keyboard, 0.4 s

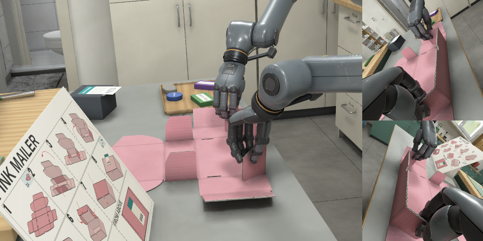R 99 483 1323, -7 100 -2, -42 -5 -91, 0, tips 16 41 123, 24 54 124, 6 55 125, -13 49 121. L 117 481 1054, -6 100 -1, 53 3 -85, 0, tips 16 -40 123, 24 -54 124, 6 -53 124, -13 -50 121. Base. Camera 1321, -2 35 94, 100 7 0

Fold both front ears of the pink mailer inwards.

R> middle 0 -1 -1
